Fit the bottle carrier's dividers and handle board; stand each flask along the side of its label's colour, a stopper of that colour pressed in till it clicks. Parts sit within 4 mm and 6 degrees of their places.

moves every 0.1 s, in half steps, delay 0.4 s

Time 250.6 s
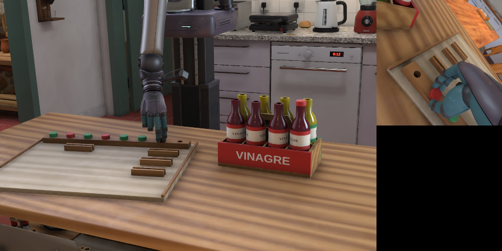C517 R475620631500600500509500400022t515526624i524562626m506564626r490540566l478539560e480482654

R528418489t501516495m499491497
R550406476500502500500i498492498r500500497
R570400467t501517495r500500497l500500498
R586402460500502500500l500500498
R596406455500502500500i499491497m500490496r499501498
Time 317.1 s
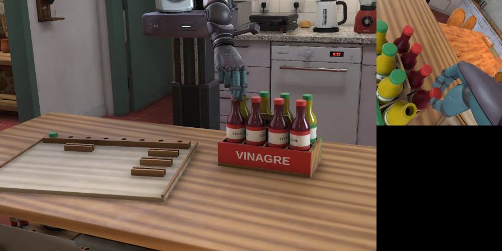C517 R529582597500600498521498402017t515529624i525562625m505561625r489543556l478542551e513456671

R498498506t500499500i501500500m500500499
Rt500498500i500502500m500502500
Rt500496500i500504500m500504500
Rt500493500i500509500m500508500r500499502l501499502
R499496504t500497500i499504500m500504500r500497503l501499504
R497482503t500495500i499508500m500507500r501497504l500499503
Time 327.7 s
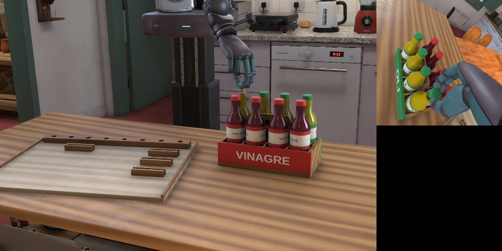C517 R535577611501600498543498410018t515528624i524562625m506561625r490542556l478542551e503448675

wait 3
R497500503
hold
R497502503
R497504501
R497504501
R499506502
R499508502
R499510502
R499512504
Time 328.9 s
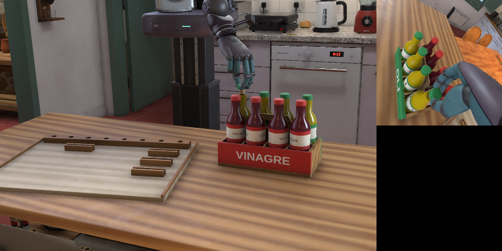C517 R535577611501600498543498410018t515528624i524562625m506561625r490542556l478542551e503449675

R499514504
R499514504
R499512504
R499512504
R498512506t500521493r500501500
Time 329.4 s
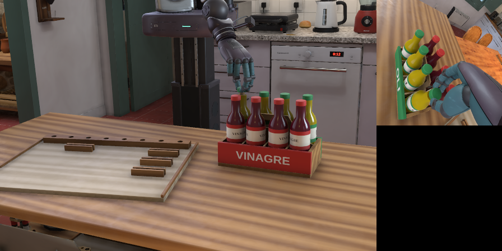C517 R535580611501600498543498410018t515529624i524562625m506561625r490542556l478542551e504450674

R497514507
R497518507
R497522507
R496524509
R494528511t503522493i499491497
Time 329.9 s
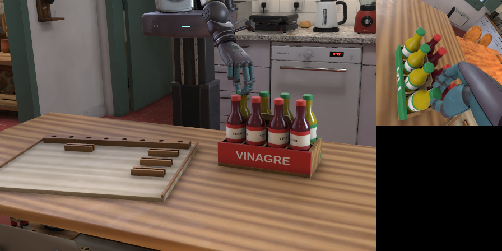C517 R535582611501600498543498410018t515529624i524562625m506561625r490543556l478542551e505452672

R494530511
R499498502500500500500
R499496504502500501500
hold
R499500504
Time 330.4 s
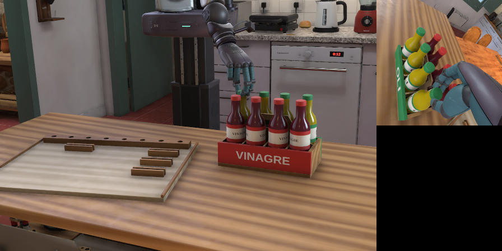C517 R535582611501600497543497410017t515528624i524561624m506561625r490543556l478542551e506453672

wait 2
R498500506502500501500t501516496i498494498m500492497
R498498506t500505499i500498499m500498499
Rt500499500i500501500m500501500
Rt500497500i501503500m500503500
Rt500495500i500505500m500506500
R499496504t500493500i500508500m500510500r500500503l500499501
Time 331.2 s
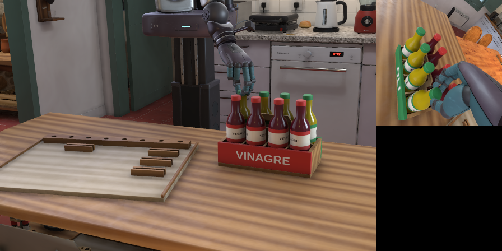C517 R535582611501600498543498410018t515528624i524562624m506561625r490543556l478542551e505452672

R499482504t500497500i499507501m500510500r500499504l501498505
R499462502t500496500i499506501m500508500r500498507l500498504
R499432502t500492500i499510500m500509500l501498504
R499408504i500508500r500500503l501499505
R499394504r500500502l501500504
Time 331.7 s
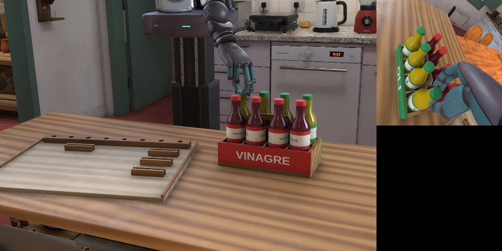C517 R535582611500600499543499410029t515523624i525568625m507568625r490543557l478541551e505452672

R499392504r500500502
R499410502
R499432502r500499501
R499460502r500499501
hold
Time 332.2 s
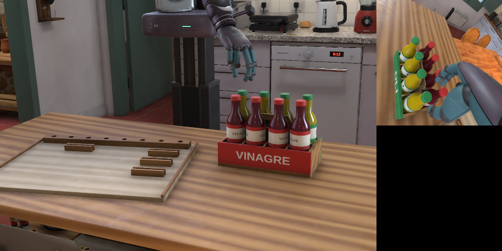C517 R535568611501600498543498410050t515514624i524580625m507580625r490541564l479539558e499443680

hold
hold
hold
hold
hold
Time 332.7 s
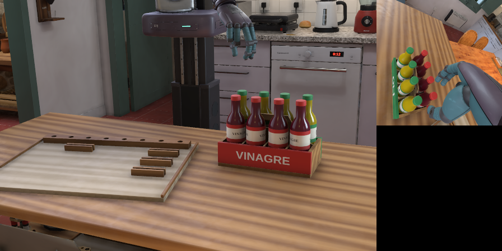C517 R535555611500600499543499410052t515513624i524580625m507580625r490540566l479539559e493437687

hold
hold
hold
hold
hold
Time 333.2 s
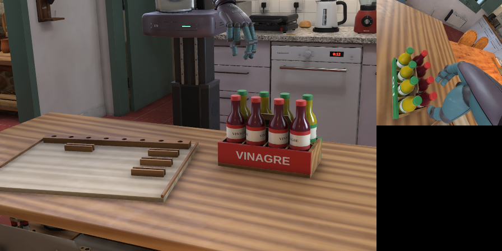C517 R535555611501600499543498410052t515513624i524580625m507580625r490540566l479539559e493437687

hold
hold
hold
hold
hold
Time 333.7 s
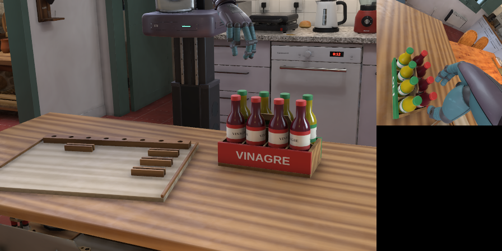C517 R535555611501600499543498410052t515513624i524580625m507580625r490540566l479539559e493437687

done
